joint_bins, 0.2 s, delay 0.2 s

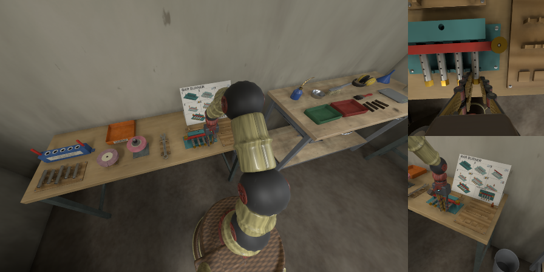R joints 10 16 35 90 0 39 -5, 576 -94 35, 0 0 -100, -9 -100 0, 19. Torso joints 213. Camera 48 163 841, 58 -23 -78, -36 -93 0

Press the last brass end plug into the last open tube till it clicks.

128 128 128 128 128 128 128 65 128
